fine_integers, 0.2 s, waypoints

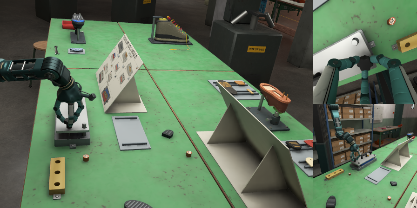R 319 -427 105, 0 0 -100, -98 19 0, 31, tips 0 -23 152, 20 12 152, -22 13 152. Base. Camera -485 -1200 746, 80 40 -44, 49 -86 11
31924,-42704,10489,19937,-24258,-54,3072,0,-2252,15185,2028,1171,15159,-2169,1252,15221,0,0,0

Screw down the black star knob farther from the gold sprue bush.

31904,-42570,10534,10800,-29527,29,3104,0,-2371,15191,2138,1177,15163,-2281,1259,15228,-10,1,-3
